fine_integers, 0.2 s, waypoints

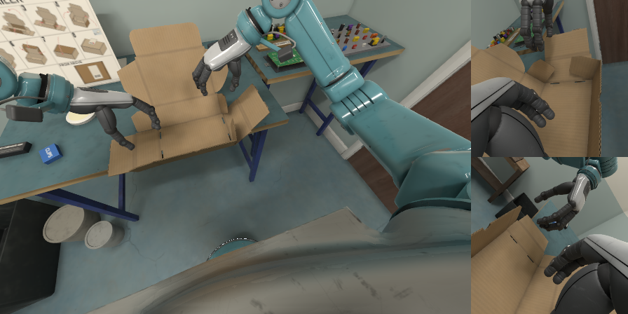R 557 -103 945, 20 11 -97, 4 99 11, 62, tips 15 8 125, 21 85 125, 4 86 125. L 492 114 913, -26 -16 -95, -59 81 2, 61, tips 15 -9 125, 21 -85 125, 4 -85 125. Base. Camera 187 -22 1220, 48 -17 -86, -33 -94 0
55735,-10298,94453,717,29403,1639,6249,1509,776,12489,2090,8494,12544,387,8556,12515,49234,11360,91327,8796,-26936,1052,6149,1543,-869,12479,2111,-8512,12514,356,-8525,12533,0,0,0

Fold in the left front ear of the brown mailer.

55594,-5439,91262,503,29637,452,6255,1542,825,12424,2086,8510,12544,385,8574,12518,46082,14583,91951,11389,-24261,1456,6184,1563,-841,12477,2063,-8475,12514,351,-8528,12535,0,2,0
